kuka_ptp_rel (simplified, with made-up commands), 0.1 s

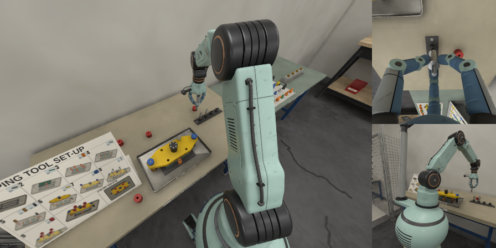R joints 24 28 88 3 57 6, 489 -227 173, 0 -2 -100, 85 -53 1, 16, tips 0 -16 146, 14 8 146, -14 8 146. Torso joints 287. Base. Camera 35 166 694, 53 -37 -77, -57 -82 0

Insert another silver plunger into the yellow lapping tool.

PTP_REL {A1 -2.13, A2 -1.66, A3 2.78, A4 -0.11, A5 -1.39, A6 0.84}
GRIP(1.4)
